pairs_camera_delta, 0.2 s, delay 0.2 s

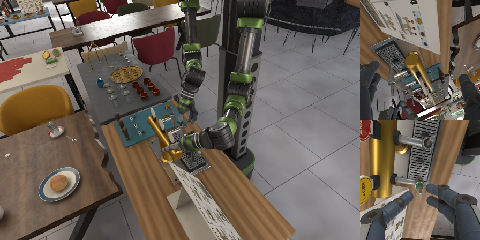R 40 14 1082, 11 74 67, 71 -53 46, 21, tips 0 -20 146, 12 18 146, -12 18 147. L 7 132 930, -29 39 87, -96 -13 -26, 126, tips 0 75 146, 12 -74 147, -12 -74 147. Base. Camera 1003, -8 -75 -66

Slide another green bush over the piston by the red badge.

R: position x=-67 y=-63 z=+61 rotation rx=+1.5 ry=+8.7 rz=+8.0 grip=+1 thumb thumb_x=+0 thumb_y=+1 thumb_z=+0 index index_x=+0 index_y=+0 index_z=+0 middle middle_x=+0 middle_y=+0 middle_z=+0 | L: position x=+0 y=-1 z=+0 rotation rx=-0.1 ry=+0.0 rz=+0.0 thumb thumb_x=+0 thumb_y=+0 thumb_z=-1 index index_x=+0 index_y=+0 index_z=+0 middle middle_x=+0 middle_y=-1 middle_z=+0 | base forward=+0 left=+0 turn_left=+0.0
